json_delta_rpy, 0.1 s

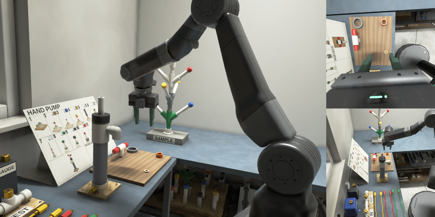R 638 -18 216, 10 -17 -98, -87 -50 0, 52. Base. Camera -146 614 476, 72 -67 -20, -67 -74 6

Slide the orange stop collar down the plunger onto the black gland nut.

{"arm": {"position": {"x": 3.2, "y": -15.2, "z": -11.7}, "rotation": {"roll": -0.9, "pitch": -0.7, "yaw": 6.4}}}
